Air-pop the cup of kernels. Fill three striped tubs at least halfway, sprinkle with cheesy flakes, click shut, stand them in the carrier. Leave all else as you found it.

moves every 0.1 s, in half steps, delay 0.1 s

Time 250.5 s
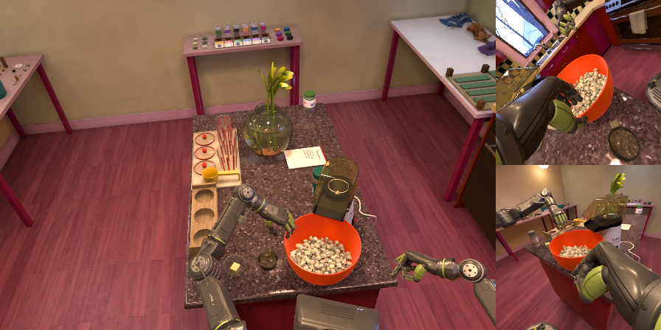C542 R601780422429568485462480590000t521544580i518547624m506544575r490540566l477539560e664773338 L515790476516599495406517529031t515476624i521430626m504430625r488429622l472427609e450769428

hold
L499506496
L501516496
L502526493500502500500
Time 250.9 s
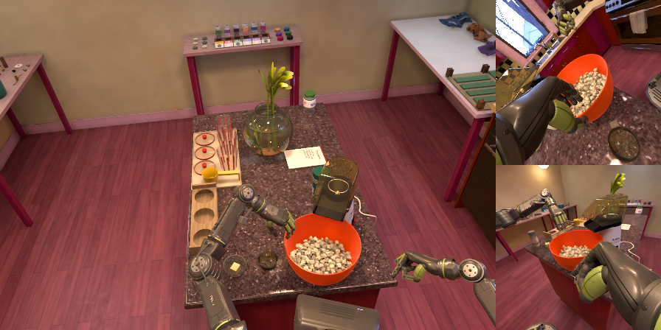C542 R601780422429568485462480590000t521544580i518547624m506544575r490540566l477539560e664773338 L515791476517599495406517529031t515476624i521430626m504430625r488429622l472427609e449770427

L504532493
L505536495
L505536495
L505534495e499512498
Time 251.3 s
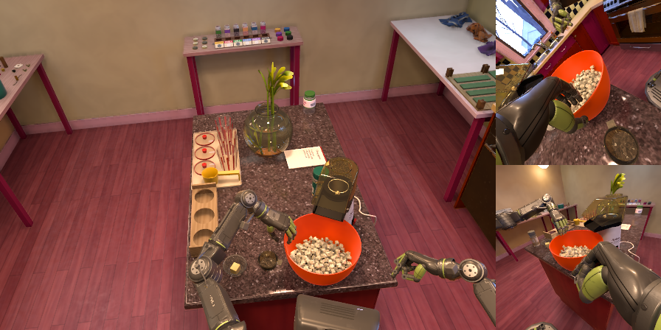C542 R601780422429568485462480590000t521544580i518547624m506544575r490540566l477539560e664773338 L516798475516599495406517530031t515476624i521430626m504430625r488429622l472427609e449774427

L505536495e499510498
L505536496
L505536496
L505528496
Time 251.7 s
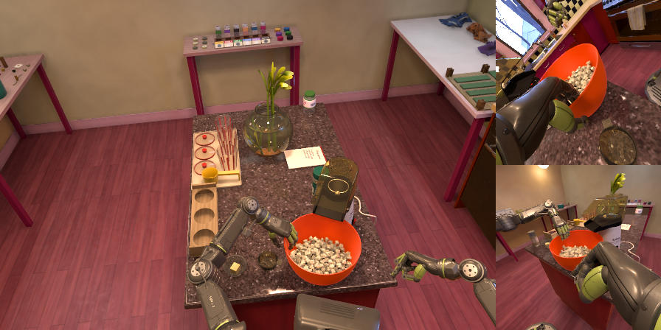C542 R601780422429568485462480590000t521544580i518547624m506544575r490540566l477539560e664773338 L518806475516599495406517530031t515476624i521430626m504430625r488429622l472427609e448777426

L503520495
hold
L498500499
L498498499
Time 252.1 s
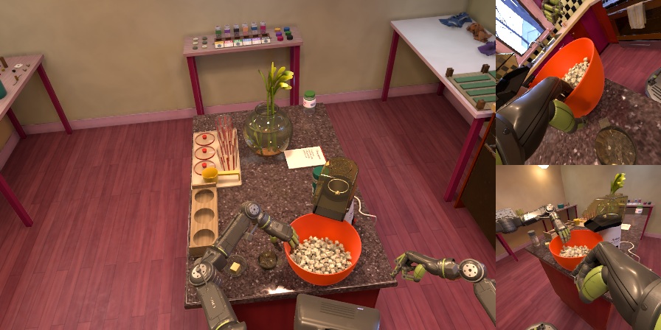C542 R601780422429568485462480590000t521544580i518547624m506544575r490540566l477539560e664773338 L519811474517598495406517530031t515476624i521430626m504430625r488429622l472427609e448779426

hold
Lt500495500i500506500m500505500r500505500l500505500
hold
Li500506500m500505500r500505500l500505500
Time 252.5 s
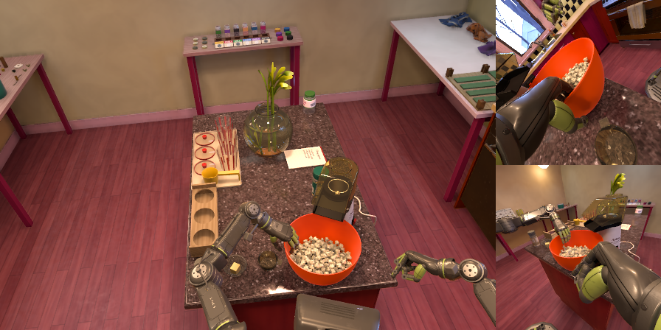C542 R601780422429568485462480590000t521544580i518547624m506544575r490540566l477539560e664773338 L519811474517598495406517530029t515475624i521431626m504431625r488430622l472428609e449779426

Lt500496500i500506500m500505500r500505500l501506500
Lt500496500i500506500m500505500r500505500l501506500
Lt500496500i500506500m500505500r500505500l500506500
Lt500496500i500506500m500506500r500505500l500506500
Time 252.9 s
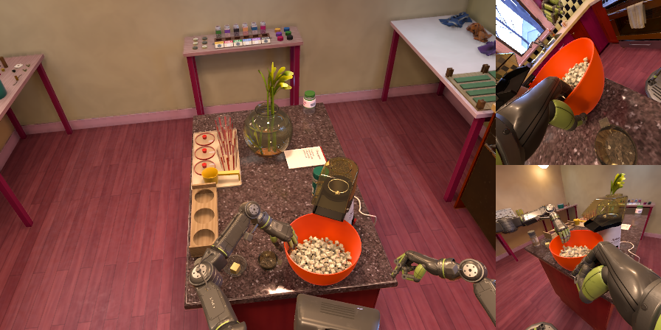C542 R601780422429568485462480590000t521544580i518547624m506544575r490540566l477539560e664773338 L519811474517598495406517530016t515469624i521439626m504438626r488437622l473436609e449779426

Lt500496500i500502500m500506500r500505500l500506500
Lt500496500i500501499m500506500r500505500l500506500
Lt500496500m500506500r500505500l500506500
Lt500495500r500506500
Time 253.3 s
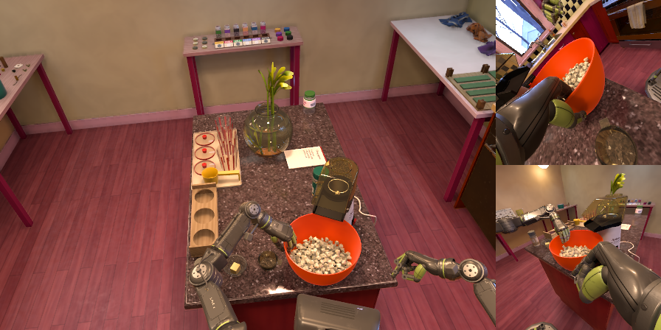C542 R601780422429568485462480590000t521544580i518547624m506544575r490540566l477539560e664773338 L519811474517598495406517530006t515465624i521442626m504445626r488443622l472443610e449779426

Lt500495500m500501499
Lt500495500
Lt501493497i500504499m500504498r500503500l500502500
Lt503478490i499512495m500509496
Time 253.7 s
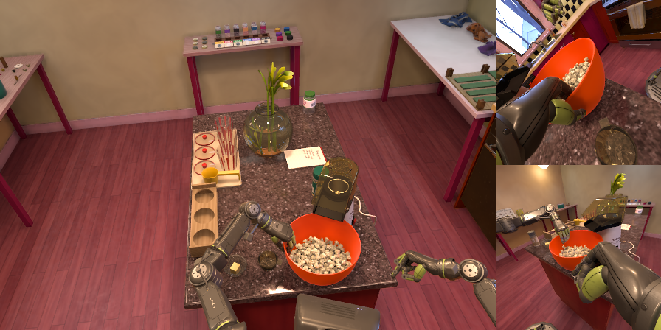C542 R601780422429568485462480590000t521544580i518547624m506544575r490540566l477539560e664773338 L519811474517598495406517530001t515461625i521442625m504446626r488449622l472447610e449779426

Lt505465480i499520491m501513494l501503499
Lt505462477i499521490m501513493r501507497
Ll501503499
L498492499498498494500r501506497
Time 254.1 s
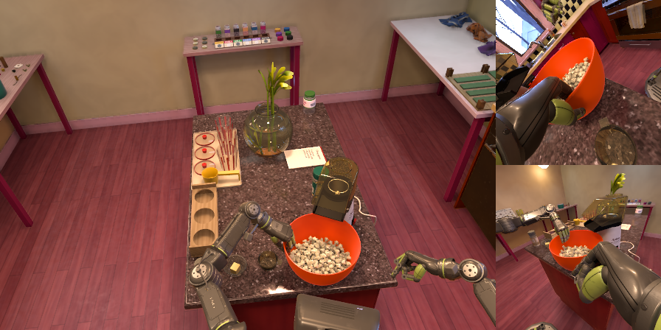C542 R601780422429568485462480590000t521544580i518547624m506544575r490540566l477539560e664773338 L519811474517598495406517530000t516458624i521445624m503449625r487451622l472449609e449779426

L498486501497498490500r501503498
L496482501494498485500l501501499
L496478499493498481500
L494480500495498481500t504464478r501505497l501502499
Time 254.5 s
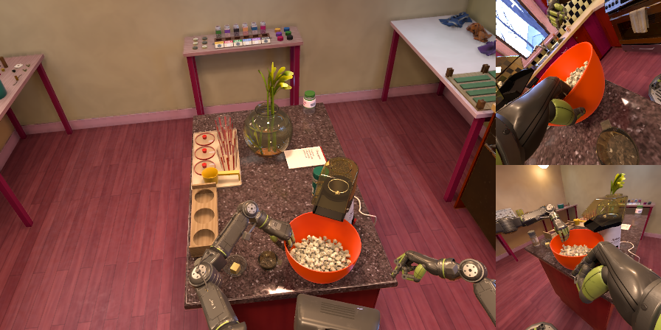C542 R601780422429568485462480590000t521544580i518547624m506544575r490540566l477539560e664773338 L519809474523597492407524529000t516458623i520444625m502449625r487451621l472449609e448780425

L494484500498500486500
L498488499498500492500
Lt503464478r501503499
hold
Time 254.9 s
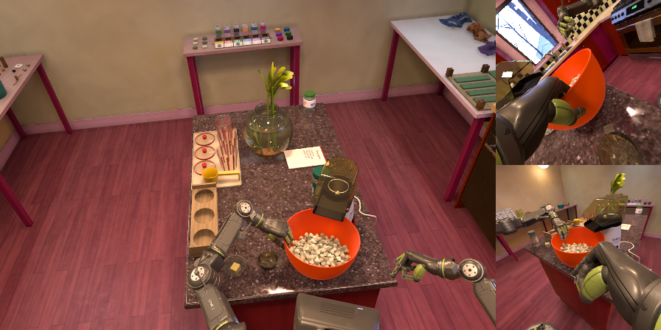C542 R601780422429568485462480590000t521544580i518547624m506544575r490540566l477539560e664773338 L518807475532594489410533528000t516458623i520444625m502450624r488453620l472450609e448781425

L499496496501500498500
hold
hold
hold
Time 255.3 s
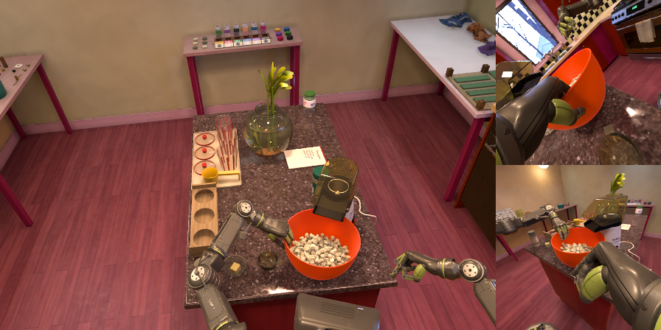C542 R601780422429568485462480590000t521544580i518547624m506544575r490540566l477539560e664773338 L518807475531594490410533528000t516458623i520444625m502450624r488453621l472450609e448781425

Lt502464478i499521489m503511494
hold
L499494496
L496494485
